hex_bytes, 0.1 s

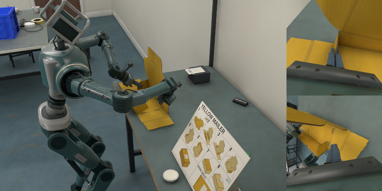R 54 972 1579, -21 81 55, 72 51 -47, 0. L -65 1043 1905, 73 64 23, 30 0 -95, 2. Base. Camera 1090, -2 51 86, 100 4 0

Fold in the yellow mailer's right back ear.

8AA8AC7FC89981A98CFE7800800800800800800FF5800800800
